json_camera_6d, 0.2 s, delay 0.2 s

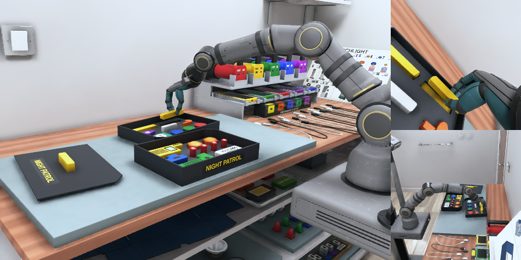R -70 -65 1187, -8 94 33, -75 -28 60, 12, tips 13 26 104, 18 50 105, 3 50 105. Base. Camera 360, 4 -96 -29
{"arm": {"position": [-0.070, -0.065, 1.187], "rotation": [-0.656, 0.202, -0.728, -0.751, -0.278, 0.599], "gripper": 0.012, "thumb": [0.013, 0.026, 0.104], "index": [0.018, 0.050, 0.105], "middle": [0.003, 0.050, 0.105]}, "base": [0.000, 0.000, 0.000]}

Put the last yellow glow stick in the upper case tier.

{"arm": {"position": [-0.075, -0.047, 1.190], "rotation": [-0.632, 0.201, -0.749, -0.770, -0.277, 0.575], "gripper": 0.000, "thumb": [0.014, 0.038, 0.100], "index": [0.017, 0.043, 0.102], "middle": [0.003, 0.046, 0.103]}, "base": [0.000, 0.000, 0.000]}
